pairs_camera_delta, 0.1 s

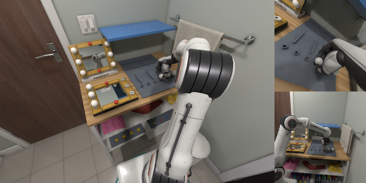R 191 -125 868, 0 71 70, -38 -65 66, 30, tips 22 42 176, 33 93 178, 9 93 177, -14 57 89, -30 56 80. Base. Head -20 45. Camera 584, 0 -71 -71

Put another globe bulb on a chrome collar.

position x=-1 y=-11 z=-10 rotation rx=+0.0 ry=-0.5 rz=-0.5 grip=-15 thumb thumb_x=+1 thumb_y=+11 thumb_z=-3 index index_x=-1 index_y=-6 index_z=-2 middle middle_x=+0 middle_y=-6 middle_z=-2 ring ring_x=+0 ring_y=+1 ring_z=-4 little little_x=+1 little_y=+1 little_z=-2 | base forward=+0 left=+0 turn_left=+0.0 | head pan=+0.1 tilt=+0.0
